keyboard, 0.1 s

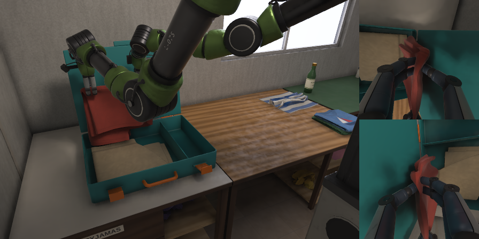R -174 331 967, -10 97 23, 37 25 -89, 0, tips 0 -8 143, 12 10 145, -12 10 145. L -353 331 890, -10 97 24, -37 -26 89, 4, tips 0 10 142, 12 -11 145, -12 -11 144. Base. Camera 620, 0 46 89, 100 1 0

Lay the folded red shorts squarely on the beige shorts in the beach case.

R> d2 f5 s5 i1 x1 L> d3 f5 s6 x4
